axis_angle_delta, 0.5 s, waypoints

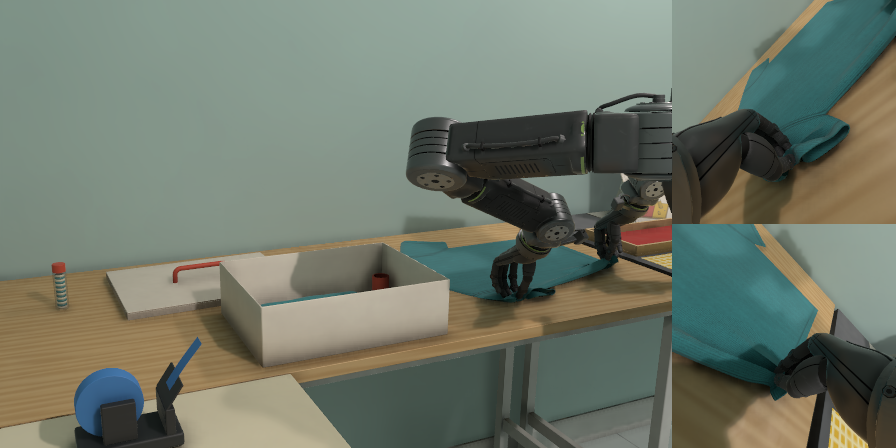R 510 -175 31, -12 0 -99, 99 -1 -12, 0, tips 14 40 102, 18 49 107, 4 45 105, -10 40 102, -24 41 92. L 438 128 12, 0 0 -100, -100 1 0, 2, tips 13 -34 102, 18 -48 104, 3 -50 104, -10 -48 102, -23 -50 92. Base. Camera -621 994 492, 88 -40 -25, -41 -91 0

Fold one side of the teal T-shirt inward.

right position: 0.0 0.0 0.0; thumb: 0.0 0.9 -0.4; index: -0.1 -1.2 -0.4; middle: 0.0 -0.3 -0.2; ring: 0.0 0.0 0.0; little: 0.0 0.0 0.0
left position: 0.5 0.0 -0.2; rotation: 0.66 0.75 -0.05 0.1; gripper: 0.0; thumb: 0.1 -0.8 -0.3; index: 0.0 0.4 -0.1; middle: 0.0 0.1 0.0; ring: 0.0 0.2 0.0; little: 0.0 0.2 0.0
base: 0.0 0.0 0.0
